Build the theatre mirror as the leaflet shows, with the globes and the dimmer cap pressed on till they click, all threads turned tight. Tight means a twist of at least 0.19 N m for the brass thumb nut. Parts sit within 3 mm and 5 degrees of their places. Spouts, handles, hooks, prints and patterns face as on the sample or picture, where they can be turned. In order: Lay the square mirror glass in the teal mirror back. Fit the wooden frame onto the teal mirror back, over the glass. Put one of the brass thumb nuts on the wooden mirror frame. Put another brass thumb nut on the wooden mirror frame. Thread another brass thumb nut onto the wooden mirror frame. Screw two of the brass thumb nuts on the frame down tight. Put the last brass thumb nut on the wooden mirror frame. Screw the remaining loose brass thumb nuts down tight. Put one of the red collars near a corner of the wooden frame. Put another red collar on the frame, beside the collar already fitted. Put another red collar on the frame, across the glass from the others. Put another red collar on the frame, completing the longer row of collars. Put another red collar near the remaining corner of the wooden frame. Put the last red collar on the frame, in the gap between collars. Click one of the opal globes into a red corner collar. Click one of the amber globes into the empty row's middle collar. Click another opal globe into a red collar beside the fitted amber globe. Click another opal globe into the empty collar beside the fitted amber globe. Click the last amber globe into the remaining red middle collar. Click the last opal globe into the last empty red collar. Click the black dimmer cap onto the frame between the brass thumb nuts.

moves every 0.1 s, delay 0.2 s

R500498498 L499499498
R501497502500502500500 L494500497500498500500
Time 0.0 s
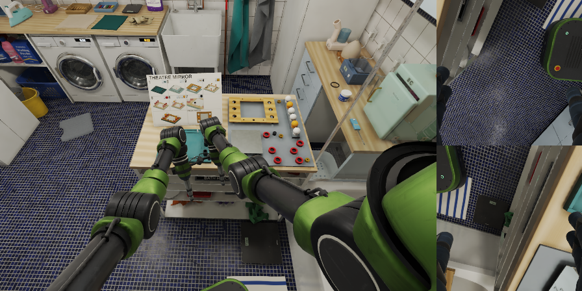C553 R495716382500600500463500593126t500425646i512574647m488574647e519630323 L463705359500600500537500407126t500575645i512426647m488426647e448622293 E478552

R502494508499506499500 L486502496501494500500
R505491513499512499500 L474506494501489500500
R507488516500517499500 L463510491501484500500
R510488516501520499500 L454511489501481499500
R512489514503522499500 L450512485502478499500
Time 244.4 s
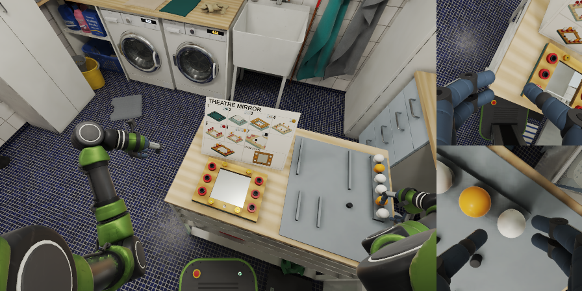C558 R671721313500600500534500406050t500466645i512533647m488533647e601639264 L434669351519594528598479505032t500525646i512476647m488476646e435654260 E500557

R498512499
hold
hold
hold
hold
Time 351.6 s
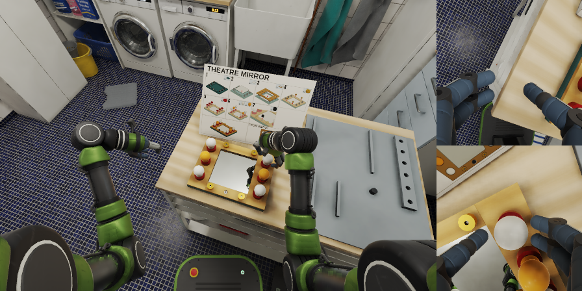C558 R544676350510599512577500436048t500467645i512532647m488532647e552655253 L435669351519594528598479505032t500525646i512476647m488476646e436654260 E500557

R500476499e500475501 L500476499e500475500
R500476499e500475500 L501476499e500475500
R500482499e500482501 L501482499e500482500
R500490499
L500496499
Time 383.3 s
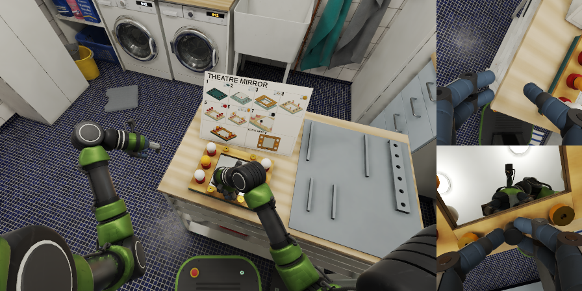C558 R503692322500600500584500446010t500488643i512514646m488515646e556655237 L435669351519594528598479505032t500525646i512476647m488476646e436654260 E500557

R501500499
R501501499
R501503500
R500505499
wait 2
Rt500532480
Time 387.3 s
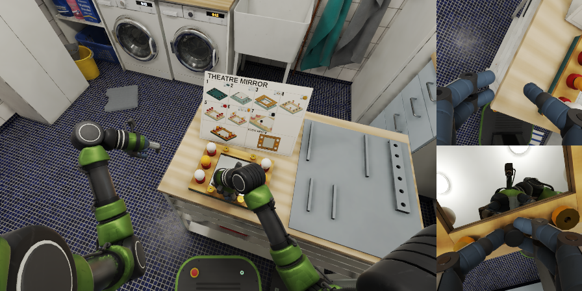C558 R503694321500600500584500446008t500489642i512513646m488514646e556655236 L435669351519594528598479505032t500525646i512476647m488476646e436654260 E500557

R500490499
R500489500
R500489499
R500492499
hold
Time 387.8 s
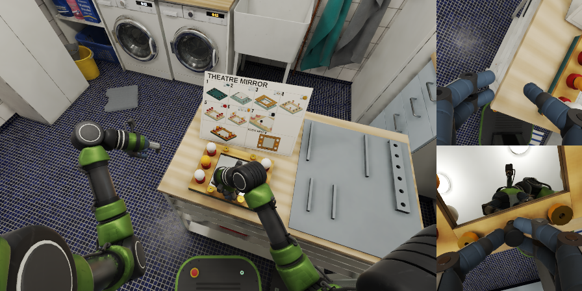C558 R503691322500600500584500446008t500489642i512513646m488514646e556655237 L435669351519594528598479505032t500525646i512476647m488476646e436654260 E500557

hold
hold
hold
R500506500
R500511500
R500511500
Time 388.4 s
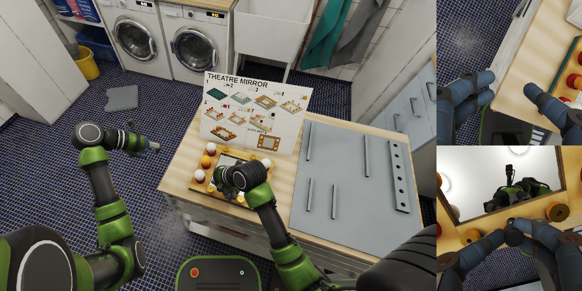C558 R503690322500600500584500446008t500489642i512513646m488514646e556655237 L435669351519594528598479505032t500525646i512476647m488476646e436654260 E500557

R500508499
hold
R500502498
hold
R501501498t500531481i500469483m500470483
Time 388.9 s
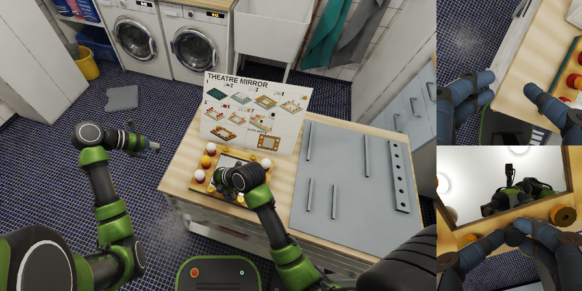C558 R503693322500600500584500446008t500489642i512513646m488514646e556655237 L435669351519594528598479505032t500525646i512476647m488476646e436654260 E500557

R501501499
hold
R501503500
R500506499
hold
R500503499
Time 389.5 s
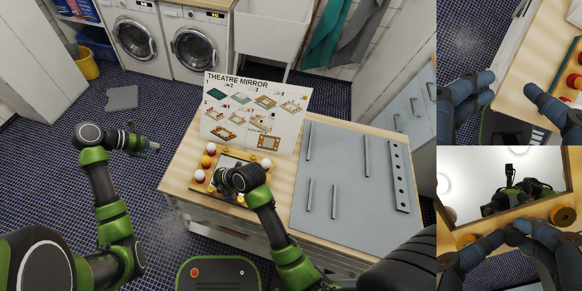C558 R503694322500600500584500446008t500489642i512513646m488514646e556655236 L435669351519594528598479505032t500525646i512476647m488476646e436654261 E500557

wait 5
R500501499
hold
hold
Rt500524487i500476488m500477488
Rt500508497i500491497m500492497
Rt500499500i500501500m500501500
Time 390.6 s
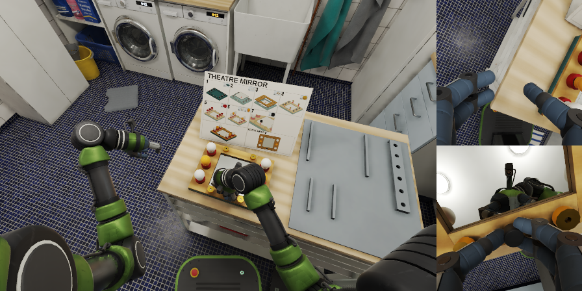C558 R503695322500600500584500446008t500489642i512513646m488514646e556655236 L435669351519594528598479505032t500525646i512476647m488476646e436654261 E500557

Rt500498500i500502500m500502500
Rt500498500i500503500m500503500
Rt500497500i500504500m500504500
hold
Ri500503500m500503500
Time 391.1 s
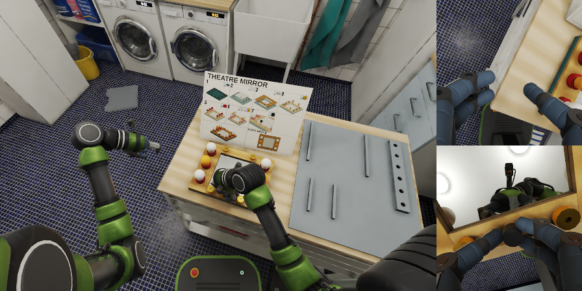C558 R503695322500600500584500446015t500485643i512516646m488517646e556655236 L435669351519594528598479505032t500525646i512476647m488476646e436654261 E500557

Rt500500499i500503500
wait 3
R500499500i500501501
hold
R500497499
R501488499m500500501
R502478497t500499501i500501500
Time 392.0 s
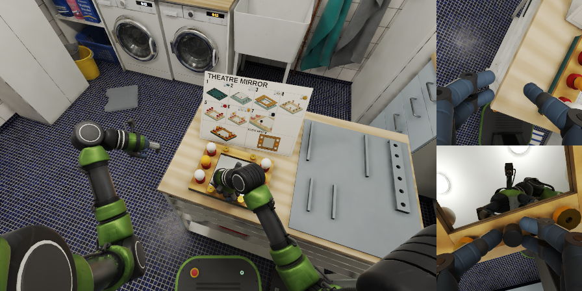C558 R503695322500600500584500446020t500484642i512520646m488520646e556655236 L435669351519594528598479505032t500525646i512476647m488476646e436654260 E500557

R510479492t500496502i500501500
R518487487t500495502m500501500
R518499487t500495502i500501500
R512507492
R506513496
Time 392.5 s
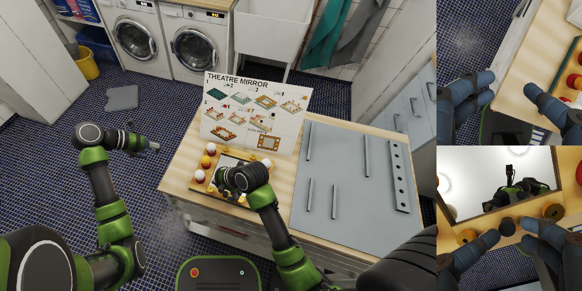C558 R506689319500600500584500446024t500480644i512521646m488521646e558655233 L435669351519594528598479505032t500525646i512476647m488476646e436654260 E500557

R502515498
R502519498t500498501
R503522497
R504523497
R505523496t500495503
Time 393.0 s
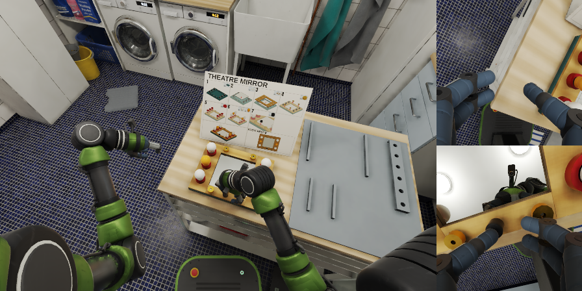C558 R508691319498600502584503446025t500480643i512522646m488522646e558654232 L435669352519594529598479505032t500525646i512476647m488476646e436654261 E500557

Rt500494504
Rt500493505
Rt500492506
Rt500491507
Rt500490507
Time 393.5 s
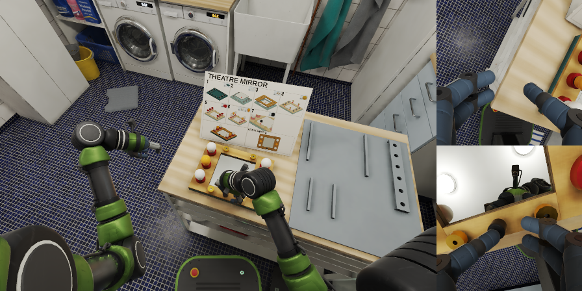C557 R507692320496600504584505446024t500481642i512522646m488522646e559654232 L435669352519594529598479505032t500525646i512476647m488476646e436654262 E500557

Rt500489507
hold
R505526496t500488506
R505528496t500487506
R505529496t500486506
